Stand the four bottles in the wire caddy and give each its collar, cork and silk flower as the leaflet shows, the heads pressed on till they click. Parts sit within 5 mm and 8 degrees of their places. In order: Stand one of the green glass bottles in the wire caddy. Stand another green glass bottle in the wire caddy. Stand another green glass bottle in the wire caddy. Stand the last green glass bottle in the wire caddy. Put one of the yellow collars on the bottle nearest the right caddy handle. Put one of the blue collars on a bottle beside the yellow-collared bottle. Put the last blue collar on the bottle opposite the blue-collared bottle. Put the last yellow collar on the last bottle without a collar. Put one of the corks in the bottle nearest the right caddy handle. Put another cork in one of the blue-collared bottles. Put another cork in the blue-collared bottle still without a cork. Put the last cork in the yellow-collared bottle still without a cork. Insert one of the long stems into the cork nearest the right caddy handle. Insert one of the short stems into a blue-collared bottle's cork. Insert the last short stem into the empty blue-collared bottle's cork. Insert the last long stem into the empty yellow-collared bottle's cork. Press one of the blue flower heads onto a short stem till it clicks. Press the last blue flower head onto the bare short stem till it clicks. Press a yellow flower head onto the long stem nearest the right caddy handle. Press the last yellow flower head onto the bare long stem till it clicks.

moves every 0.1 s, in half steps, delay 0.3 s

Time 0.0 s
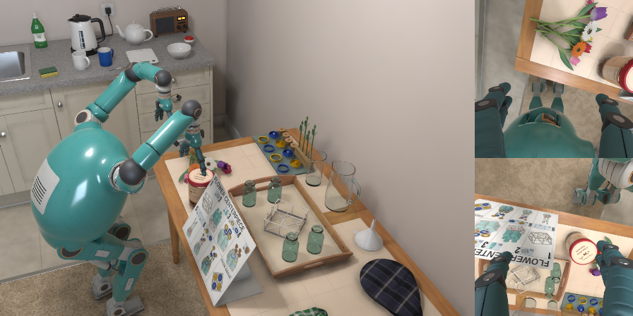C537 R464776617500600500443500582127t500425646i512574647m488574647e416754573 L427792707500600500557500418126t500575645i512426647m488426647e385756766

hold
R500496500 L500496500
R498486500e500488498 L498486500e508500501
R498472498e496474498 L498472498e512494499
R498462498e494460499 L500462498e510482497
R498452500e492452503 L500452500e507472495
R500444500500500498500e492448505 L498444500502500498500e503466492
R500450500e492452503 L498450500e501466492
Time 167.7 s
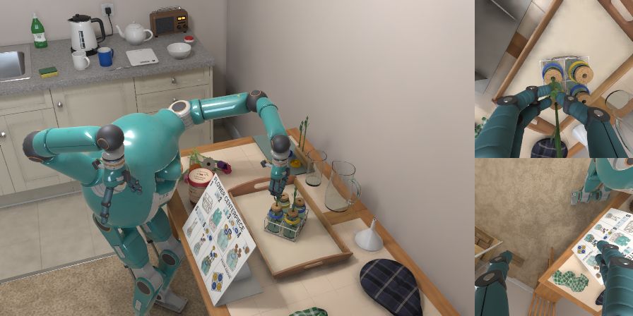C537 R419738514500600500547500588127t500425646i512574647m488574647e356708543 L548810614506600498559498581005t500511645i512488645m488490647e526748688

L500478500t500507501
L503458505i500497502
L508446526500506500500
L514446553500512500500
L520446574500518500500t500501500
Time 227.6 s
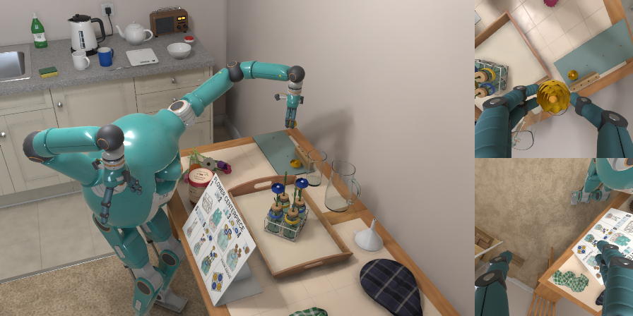C537 R419738514500600500547500588127t500425646i512574647m488574647e356708543 L567781699501600499527501596043t500530645i512470646m488471646e504739737

L502500393
L501500395e532486430
L501500395
L502500393
L504502394
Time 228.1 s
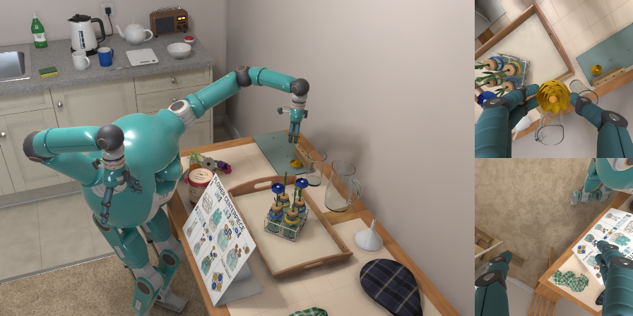C537 R419738514500600500547500588127t500425646i512574647m488574647e356708543 L567782669500600499527501596043t500530645i512470646m488471646e514737722

L503500396
L502498393
L502498393498500499500
L503500396
L502500398
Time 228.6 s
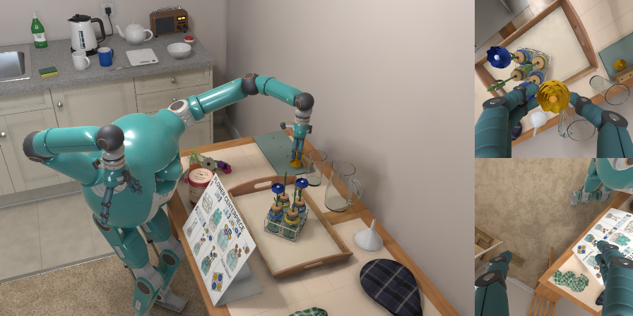C537 R419738514500600500547500588127t500425646i512574647m488574647e356708543 L568782641500600499527501596043t500530645i512470646m488471646e521735699

L502500412
L501500427
L501500448
L501500466
L501500485
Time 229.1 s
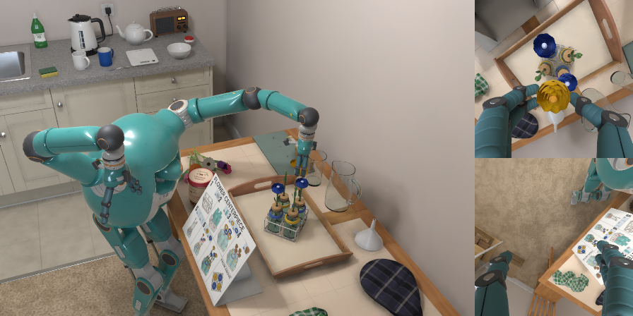C537 R419738514500600500547500588127t500425646i512574647m488574647e356708543 L568782613500600498527502596043t500530645i512470646m488471646e522737672

L501500496
hold
hold
L486508504
L476516509
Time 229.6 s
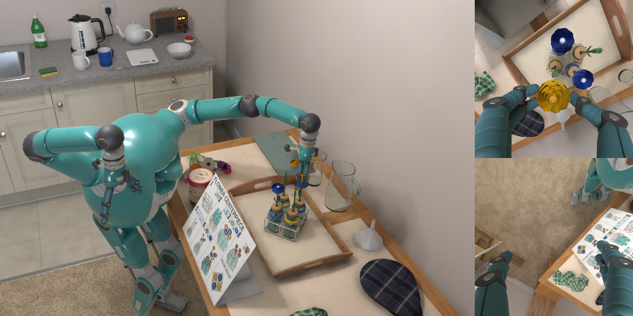C537 R419738514500600500547500588127t500425646i512574647m488574647e356708543 L568782605500600498527502596043t500530645i512470646m488471646e520738662

L475520511
L480522508
L488520504
L496516501
L500514500
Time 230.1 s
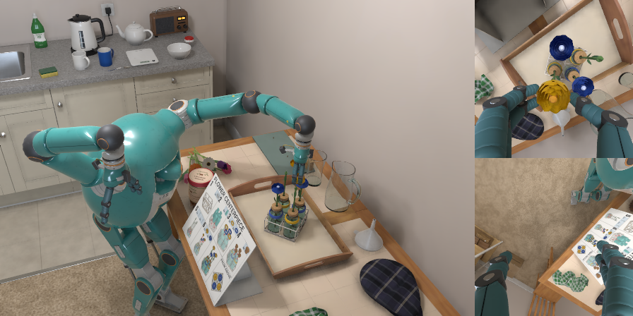C537 R419738514500600500547500588127t500425646i512574647m488574647e356708543 L564785606500600498527502596043t500530645i512470646m488471646e521738668

L500514500
L498514499
L496512499
L496516499
L499520497
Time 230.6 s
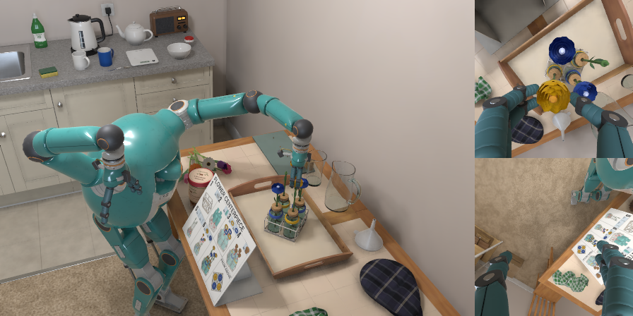C537 R419738514500600500547500588127t500425646i512574647m488574647e356708543 L563789607500600498527502596043t500530645i512470646m488471646e523739671

L501522498
L500524500
hold
hold
L500512500
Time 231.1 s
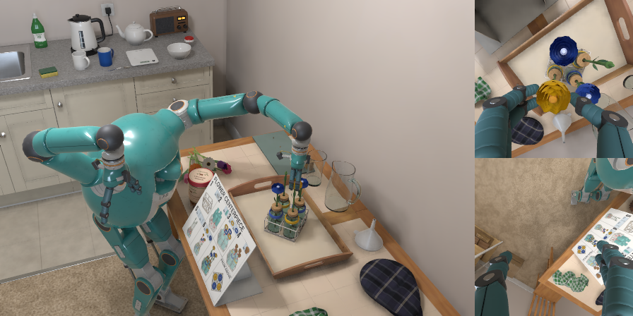C537 R419738514500600500547500588127t500425646i512574647m488574647e356708543 L562791606501600497527503596043t500530645i512470646m488471646e523740672

L500506500
L500504500
L500502500
hold
hold
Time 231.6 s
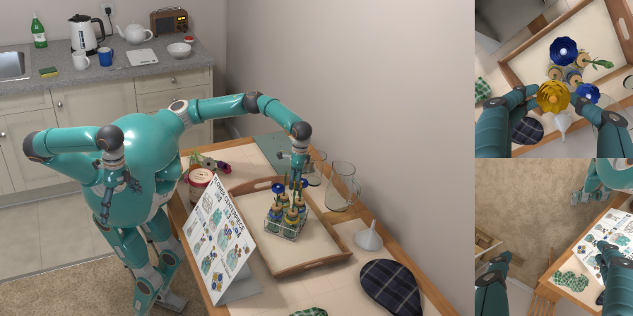C537 R419738514500600500547500588127t500425646i512574647m488574647e356708543 L562791606500600497527503596043t500530645i512470646m488471646e523740672

hold
L500500500t500488497i500510498m500510498
Lt500501500i500501500m500501500
L500498500t500501500i500499500m500499500
L500494500t500502500i500497500m500497500
L500478500t500502500i500496500m500496500
L500458506t500506500i500493500m500493500
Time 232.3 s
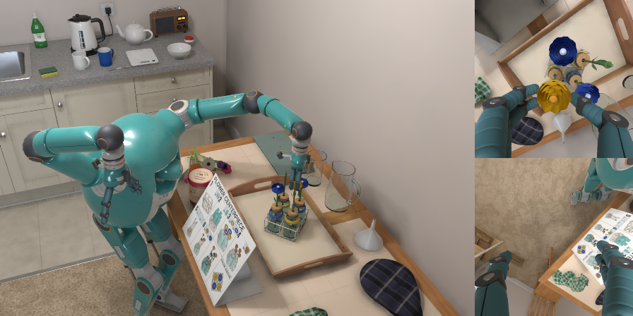C537 R419738514500600500547500588127t500425646i512574647m488574647e356708543 L562791607500600498527502596046t500533645i512470647m488470646e523740672

L504446533500498500500
L511446563500494500500i500496500e496468549
L514452585500492500500i500499500e494470568
L514458597500490500500
L517464602500490500500
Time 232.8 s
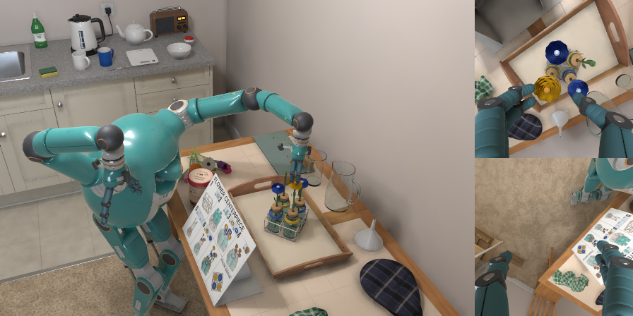C537 R419738514500600500547500588127t500425646i512574647m488574647e356708543 L563782611500600498526502597058t500538645i512463647m488463646e522736673

L517472602502492501500
L516478604502492501500
L515486606502490501500
L517492609502490501500
L517496607502492501500
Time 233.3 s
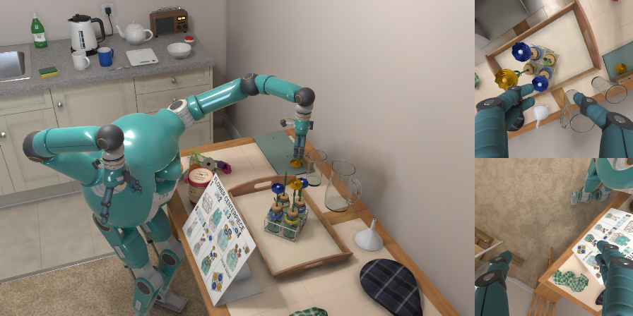C537 R419738514500600500547500588127t500425646i512574647m488574647e356708543 L567772638501600498518502598060t500539645i512462647m488463646e520731693

L517500607502492501500
L517502607500492500500
L516508604500492500500
L515516606502492501500
L515532600502492501500
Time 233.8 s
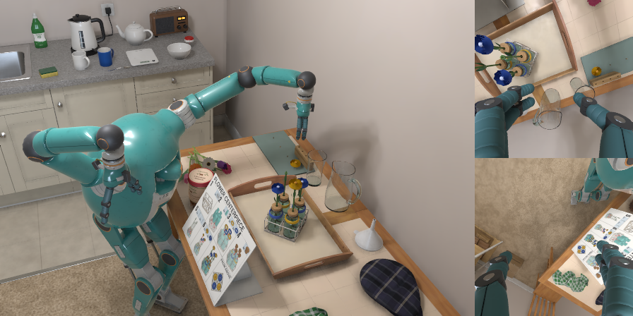C537 R419738514500600500547500588127t500425646i512574647m488574647e356708543 L572770667501600499509501600060t500539645i512462647m488463646e516732712

L514548591502492501500
L513566582502492501500e482518541
L510580571500494500500
L509590556500496500500
L508594547500496500500
